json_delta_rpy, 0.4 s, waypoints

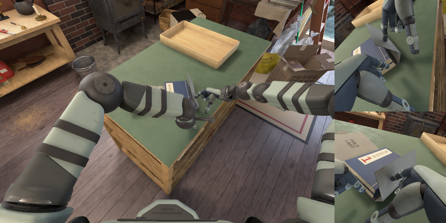R 579 -160 897, -20 51 -84, 93 36 0, 59, tips 13 -11 103, 13 85 105, 5 37 63, -8 34 56. L 513 -117 870, 5 -31 -95, -99 -12 -1, 60, tips 13 10 103, 13 -88 104, 5 -37 63, -9 -33 55. Base. Head 0 54. Camera 128 -3 1460, 58 0 -81, 0 -100 0

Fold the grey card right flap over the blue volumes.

{"right": {"position": {"x": 11.0, "y": 25.5, "z": -5.1}, "rotation": {"roll": 0.1, "pitch": -0.4, "yaw": -3.8}, "grip": 0.70, "thumb": {"thumb_x": 0.3, "thumb_y": 0.3, "thumb_z": 0.1}, "index": {"index_x": 0.0, "index_y": -5.7, "index_z": 1.7}, "middle": {"middle_x": -0.2, "middle_y": 0.3, "middle_z": 0.7}, "ring": {"ring_x": 0.0, "ring_y": 0.1, "ring_z": 0.0}}, "left": {"position": {"x": 10.1, "y": 93.3, "z": 13.7}, "rotation": {"roll": 6.9, "pitch": 1.1, "yaw": -2.2}, "thumb": {"thumb_x": 0.5, "thumb_y": -0.2, "thumb_z": 0.3}, "index": {"index_x": 0.3, "index_y": -1.1, "index_z": -0.5}, "middle": {"middle_x": 0.1, "middle_y": -0.1, "middle_z": 0.8}, "ring": {"ring_x": 0.1, "ring_y": 0.0, "ring_z": 0.8}}, "base": {"forward": 0.1, "left": 0.2, "turn_left": 0.0}}
